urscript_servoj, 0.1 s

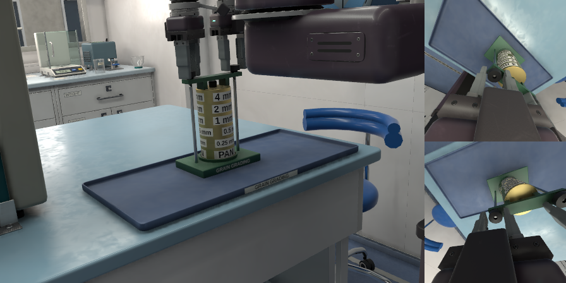R joints -16 27 34 77 0 42 -157, 476 -73 245, -1 -1 -100, 12 99 -1, 38. L joints -17 31 26 83 0 39 47, 478 58 243, 1 -1 -100, 49 -87 1, 38. Torso joints 858. Base. Camera -346 617 351, 77 -57 -27, -61 -79 -6
servoj([-0.2746, 0.4658, 0.6007, 1.3505, -0.0046, 0.7344, -2.7480]) # right
rq_move(152) # right
servoj([-0.3021, 0.5465, 0.4510, 1.4523, 0.0047, 0.6811, 0.8124]) # left
rq_move(152) # left
set_torso([0.858])
set_base([0.000, 0.000, 0.0000])

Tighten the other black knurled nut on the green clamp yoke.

servoj([-0.2703, 0.4633, 0.6016, 1.3534, 0.0066, 0.7305, -2.8480]) # right
servoj([-0.3027, 0.5467, 0.4505, 1.4519, 0.0035, 0.6826, 0.9012]) # left
set_base([0.000, 0.000, -0.0002])
